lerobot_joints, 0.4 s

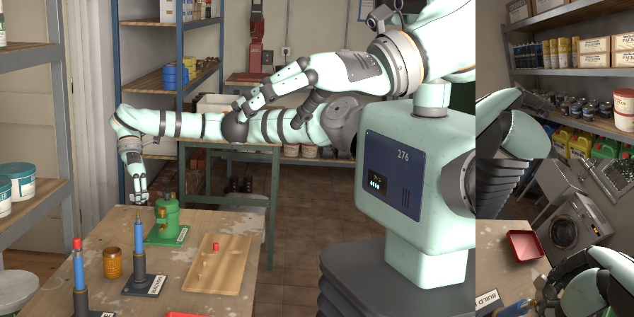R joints 52 64 -32 53 149 -121 -49, 496 -438 248, 0 0 -100, 3 100 0, 15, tips 13 25 104, 20 53 105, 6 53 104. L joints 16 123 14 113 107 -45 98, 466 306 610, 53 -51 -68, -83 -47 -29, 81, tips 13 10 103, 18 -89 104, 3 -89 105. Torso joints 334. Base. Camera 676 786 719, -32 -90 -29, -94 33 3
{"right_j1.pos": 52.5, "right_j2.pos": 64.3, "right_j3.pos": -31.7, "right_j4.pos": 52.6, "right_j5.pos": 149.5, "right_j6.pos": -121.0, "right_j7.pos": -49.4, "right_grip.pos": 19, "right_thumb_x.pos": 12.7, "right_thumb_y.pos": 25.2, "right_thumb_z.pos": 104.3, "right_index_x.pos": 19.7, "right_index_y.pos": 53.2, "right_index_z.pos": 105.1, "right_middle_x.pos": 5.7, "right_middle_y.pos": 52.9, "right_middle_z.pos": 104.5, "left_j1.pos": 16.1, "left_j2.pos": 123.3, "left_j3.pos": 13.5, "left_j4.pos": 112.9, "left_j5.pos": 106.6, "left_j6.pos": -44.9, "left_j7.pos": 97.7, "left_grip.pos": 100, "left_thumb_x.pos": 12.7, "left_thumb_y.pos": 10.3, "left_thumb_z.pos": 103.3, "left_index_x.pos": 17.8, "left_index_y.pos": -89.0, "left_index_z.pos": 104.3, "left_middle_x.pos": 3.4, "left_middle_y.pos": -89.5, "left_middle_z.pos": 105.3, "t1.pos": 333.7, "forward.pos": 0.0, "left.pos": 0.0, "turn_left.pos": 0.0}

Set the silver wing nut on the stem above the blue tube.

{"right_j1.pos": 54.2, "right_j2.pos": 61.3, "right_j3.pos": -32.5, "right_j4.pos": 48.6, "right_j5.pos": 148.3, "right_j6.pos": -123.4, "right_j7.pos": -52.5, "right_grip.pos": 1, "right_thumb_x.pos": 12.7, "right_thumb_y.pos": 32.2, "right_thumb_z.pos": 102.3, "right_index_x.pos": 19.7, "right_index_y.pos": 49.2, "right_index_z.pos": 104.1, "right_middle_x.pos": 5.2, "right_middle_y.pos": 49.3, "right_middle_z.pos": 103.1, "left_j1.pos": 16.3, "left_j2.pos": 123.1, "left_j3.pos": 13.5, "left_j4.pos": 112.9, "left_j5.pos": 106.7, "left_j6.pos": -45.0, "left_j7.pos": 97.6, "left_grip.pos": 100, "left_thumb_x.pos": 12.7, "left_thumb_y.pos": 10.2, "left_thumb_z.pos": 103.3, "left_index_x.pos": 17.8, "left_index_y.pos": -89.0, "left_index_z.pos": 104.3, "left_middle_x.pos": 3.4, "left_middle_y.pos": -89.4, "left_middle_z.pos": 105.3, "t1.pos": 333.7, "forward.pos": -0.1, "left.pos": 0.0, "turn_left.pos": 0.0}
